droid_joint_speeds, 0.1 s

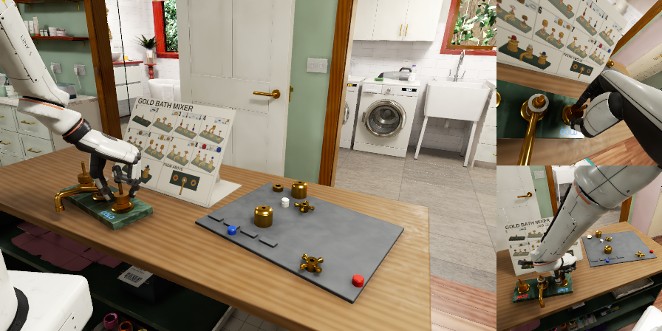R joints -16 19 124 -73 47 108, 568 23 71, 1 1 -100, 57 -82 0, 17, tips 21 39 176, 21 93 178, 9 62 96, -14 58 85, -30 58 77. Torso joints 547. Base. Camera -191 -369 464, 93 6 -36, 8 -100 2

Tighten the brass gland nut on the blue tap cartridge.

[-0.07, 0.11, -0.17, 0.23, 0.33, 0.03, 0.98, 0.000, 0.000, 0.000, 0.000, 0.000, 0.000, 0.000, 0.000, -0.013, 0.001, 0.004, -0.012, -0.002, 0.004, -0.010, -0.001, 0.000, 0.000, 0.00]
